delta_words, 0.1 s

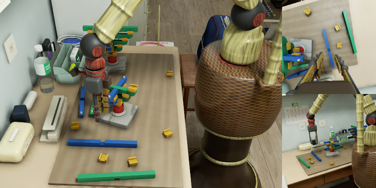R -148 765 880, 1 100 1, -24 1 -97, 41. Camera 955, 0 61 79, 100 0 0

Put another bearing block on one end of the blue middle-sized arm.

R right 3 down 31 near 39 ccw 1
